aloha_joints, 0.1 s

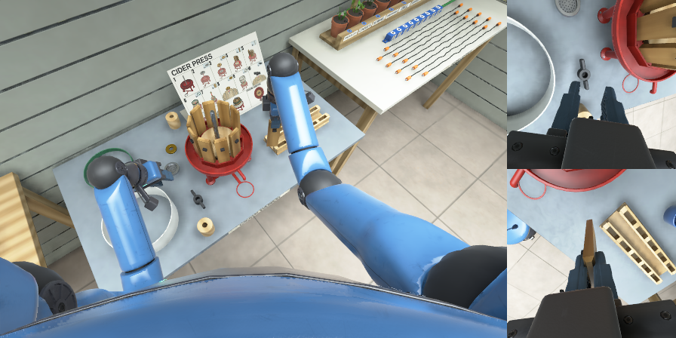R joints -13 36 78 0 -111 -78, 624 -92 261, 5 0 -100, 100 1 5, 11. L joints 19 -6 126 19 -102 9, 442 262 228, 37 -22 -90, 28 -90 33, 30. Torso joints 721. Base. Camera 96 -2 909, 48 -2 -88, -3 -100 0
[0.327, -0.097, 2.199, 0.339, -1.784, 0.151, 0.31, -0.227, 0.623, 1.356, -0.006, -1.933, -1.360, 0.12, 0.721, 0.000, 0.000, 0.000]

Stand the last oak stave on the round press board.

[0.327, -0.097, 2.199, 0.339, -1.784, 0.151, 0.31, -0.235, 0.635, 1.347, 0.002, -1.936, -1.514, 0.00, 0.721, 0.000, 0.000, 0.000]
